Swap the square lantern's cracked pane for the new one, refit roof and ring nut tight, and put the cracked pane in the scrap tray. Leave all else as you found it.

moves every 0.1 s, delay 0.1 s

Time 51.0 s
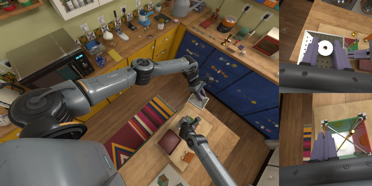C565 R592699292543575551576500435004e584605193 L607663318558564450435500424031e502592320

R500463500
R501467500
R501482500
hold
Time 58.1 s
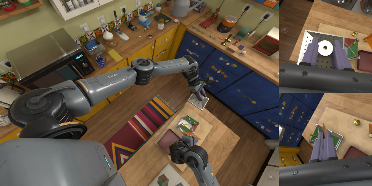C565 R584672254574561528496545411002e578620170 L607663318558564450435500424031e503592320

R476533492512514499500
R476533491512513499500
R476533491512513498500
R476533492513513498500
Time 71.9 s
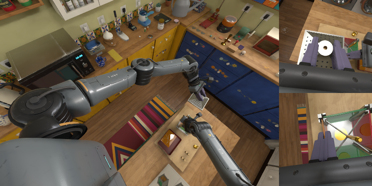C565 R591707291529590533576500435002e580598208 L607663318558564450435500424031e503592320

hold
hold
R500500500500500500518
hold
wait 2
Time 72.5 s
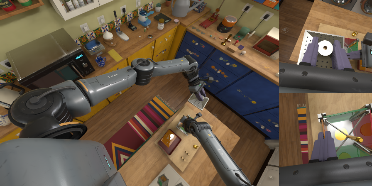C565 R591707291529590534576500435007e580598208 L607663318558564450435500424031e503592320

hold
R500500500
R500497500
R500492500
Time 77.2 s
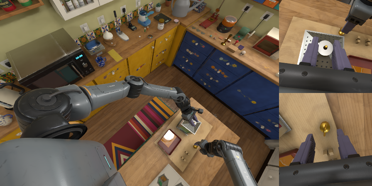C565 R612720243500600500557500418048e586601193 L601692282558564450435500424031e492615314

L500501500
hold
hold
R500505500500500500494 L499501500500500500521
R500511500
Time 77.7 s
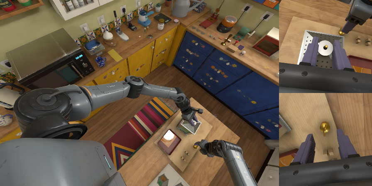C565 R612720243500600500557500418048e586601193 L601693282558564450435500424031e492615314

R499519501
R500524501
R499524501
R500519501 L501499500
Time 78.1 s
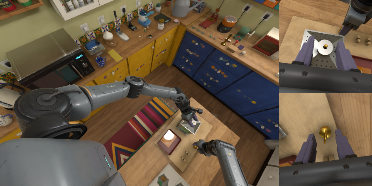C565 R612729243499600500557501418042e580607198 L600693282558564450435500424052e492615314

R501513500
R501507500
R500503500 L500500500
hold
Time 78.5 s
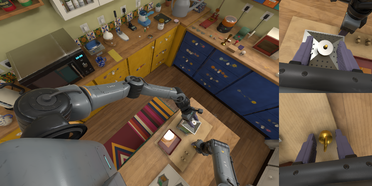C565 R612734243500600500557500418042e573613204 L601693282558564450435500424052e492615314

R500500500
R500500500500500500460
R501500500500500500460
R500500500500500500460
hold
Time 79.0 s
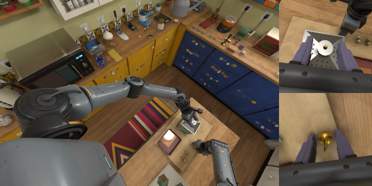C565 R612734243500600500557500418042e573613204 L601693282558564450435500424052e492615314

R500500500500500500462
R500500500
hold
hold
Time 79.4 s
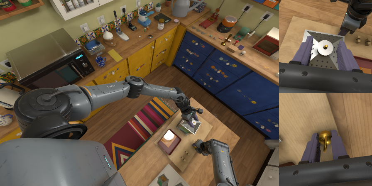C565 R612734243500600500557501418027e573613204 L601693282558564450435500424052e492615314

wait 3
R500496500 L496498503
R500490500499499500500 L491496508
R501480500500496500500 L483495515
R500471500500492500500 L476497520500500500522
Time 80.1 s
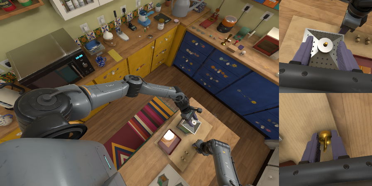C565 R612732243500600500558500418027e576611202 L599692283558564450435500424052e489615316

R501463500500488500500 L473506523499500499500
R500458501500485501500 L474517523
R500455499500483501500 L478530518498500498500
R500455500500482501500 L485539512498500498500
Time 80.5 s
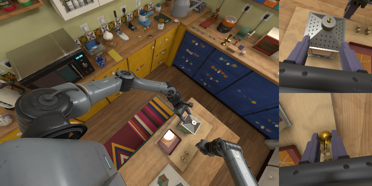C565 R612717243500600500571500430027e587598193 L587695293559564450435500424072e479617324

R499458501500481501500e513465491 L493539504498500498500
R499460503500481500500 L502532499
R499462506500481500500 L507523494
R498466508499482500500 L510513492
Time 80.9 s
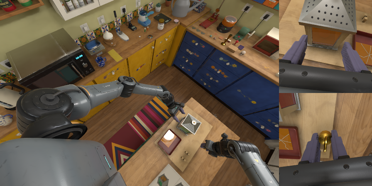C565 R612698244500600501588500453027e594583187 L584711296561560448435500424074e483622316

R497470511499482500500 L509506494
R496474514500481501500 L505502496
R494478516500481501500
R494480519500481500500
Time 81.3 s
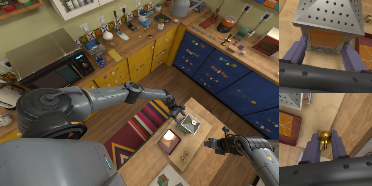C565 R610684248500600500598500480027e595573189 L587714293561560448435500424074e489622309

R493484521500482500500
R493487523500482500500
R492489525500481500500
R492491527500481500500
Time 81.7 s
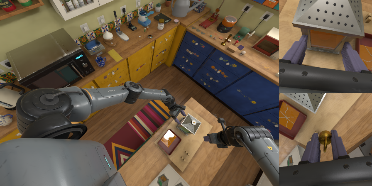C565 R607677257500600500600500508027e593568196 L587714293561561449435500424074e489622310

R490494529500482500500
R490497530500482500500
R490499530500482500500
R490502529500483500500
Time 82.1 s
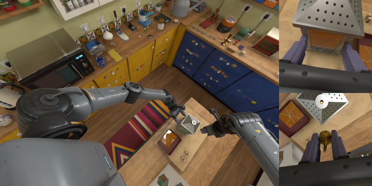C565 R603674270500600500593500537027e587566208 L587714293561561449435500424074e489622310

R492505525501485500500
R494507519501489499500
R496507512500493499500
R498505506500497500500e496509506
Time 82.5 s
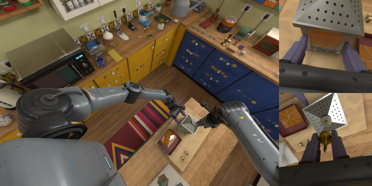C565 R600676281500600500583500556027e581569219 L587714293561561449435500424074e489622310

R500503502
R500501500500500500500
hold
hold
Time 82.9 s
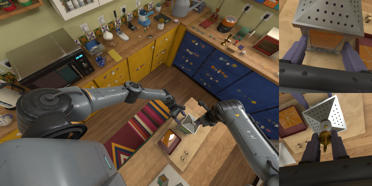C565 R599677283500600500581500559027e579571220 L587714293561561449435500424074e489622310

hold
R501506500 L501500500
R501513500
R500519500
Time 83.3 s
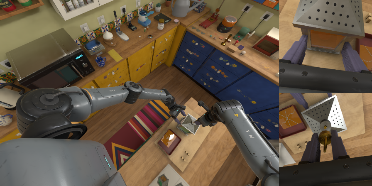C565 R599679283500600500581500559027e579572221 L588714293561561449435500424074e489622310

R500521501
R500516500e496518502
R500509500 L501499500
hold
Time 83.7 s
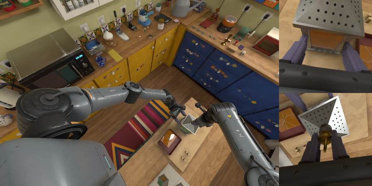C565 R599687283500600500581500559027e577579222 L588714293561561449435500424074e489622309

hold
R500500500
hold
R500500500
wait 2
R499500500
R499501501
R500502501
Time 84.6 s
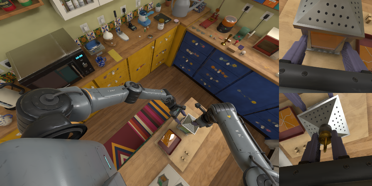C565 R599687283500600500581500559027e577580222 L588714293561561449435500424074e489622310

R500503500
R500503499
R500503500
R500503500
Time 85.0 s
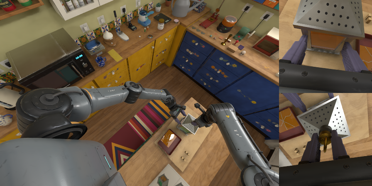C565 R599688283500600500581500559027e576581223 L588714293561561449435500424074e489622310

R500503500
R500502500
hold
hold
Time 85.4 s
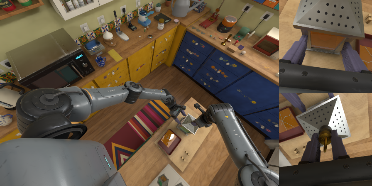C565 R599690283500600500581500559027e575582223 L588714293561561449435500424074e489622310

R499501501500522500500
R499501501500544500500
R500501501500551500500
R500501501500552500500
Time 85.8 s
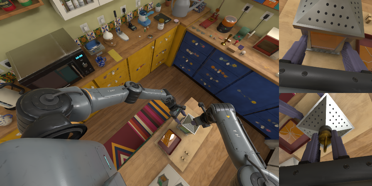C565 R599690283500600500598500520027e575584223 L588714293561561449436500424074e489622310

R500501501500553500500
R500501501501553500500
R500501501501553500500
R500501501500552500500
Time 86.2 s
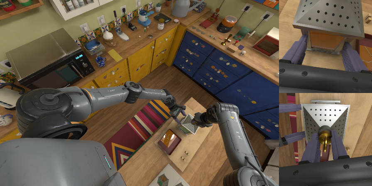C565 R599690283500600500583500444027e575588221 L588714293561561449435500424074e489622309

R501501501500552500500
R501501500500553500500
R501501500500553500500
R501501500500552500500
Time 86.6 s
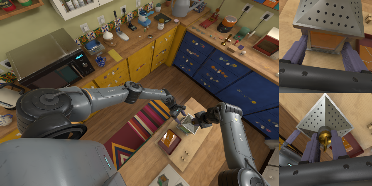C565 R599690283499600500518500402027e574592221 L588714293561561449435500424074e489622310

R501501500500553500500
R501501500500553500500
R501501500499553500500
R501501499499552500500
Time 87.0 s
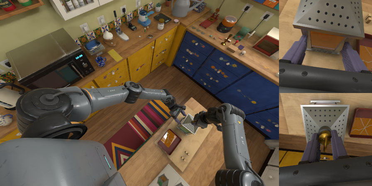C565 R599690283500600500442500419027e573595220 L588714293561561449435500424074e489622310

R500501499500552500500
R500501499500553500500
R500501499499553500500
R500501499500552500500
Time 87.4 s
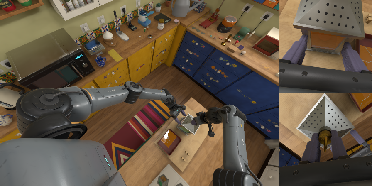C565 R599690283500600500401500485027e572598219 L588714293561561449435500424074e489622309

R500501499500552500500
R500501499500552500500
R500501499500552501500
R499501499500551501500
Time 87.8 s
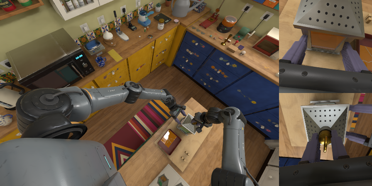C565 R599690283500600500421500561027e571601218 L588714293561561449435500424074e489622309

R499502499500551500500
R499502500500552500500
R499502500500552501500
R499502500500549501512
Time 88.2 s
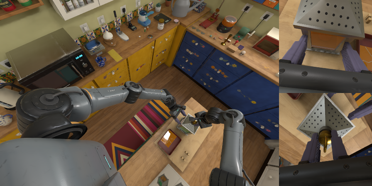C565 R599690283500600500488500599027e571604217 L588714293561561449435500424074e489622309

R499502500500533500500e499501500
R499502500500511500500
R499502500500482500500
R499501500500458500500
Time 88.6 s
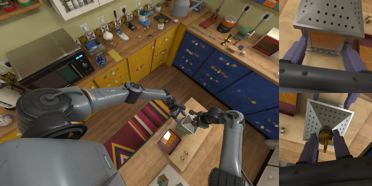C565 R599691283500600500522500598039e570604217 L588714293561561449435500424074e489622309

R501499501500448500500
R501499500500447500500
R500499501500447500500
R500500500500447500500
